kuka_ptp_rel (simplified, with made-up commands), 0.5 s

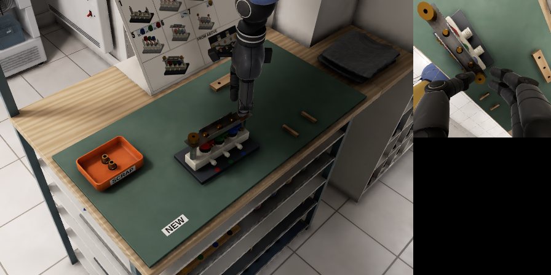R joints 136 15 -141 113 -43 26 -134, 714 -94 135, 3 -3 -100, 68 -73 4, 27, tips 0 -25 176, 15 25 178, -15 24 178. Torso joints 605. Base. Camera 298 534 785, 44 -54 -72, -75 -66 4

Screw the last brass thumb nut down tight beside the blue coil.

PTP_REL {A1 -4.70, A2 5.09, A3 6.65, A4 0.16, A5 -7.32, A6 -3.58, A7 -26.35}
GRIP(22.5)
SET_thumb({thumb_x 0.0, thumb_y 1.5, thumb_z -0.7})
SET_index({index_x 0.0, index_y -5.4, index_z 0.2})
SET_middle({middle_x 0.0, middle_y -6.0, middle_z 0.0})
SET_torso({t1 1.0})
